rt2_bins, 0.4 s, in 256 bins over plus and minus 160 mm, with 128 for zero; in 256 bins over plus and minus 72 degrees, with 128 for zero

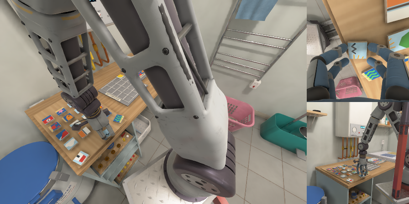R 632 209 840, 0 -1 -100, 99 12 0, 42, tips 18 -29 147, 18 29 147, -18 29 147, -18 -29 147. Base. Camera 291 148 1345, 56 -35 -75, -53 -85 0

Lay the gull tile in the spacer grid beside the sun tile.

0 127 128 122 128 128 128 179 128 128 128 128 128 128 128 128 128 128 128 128 128 128 128
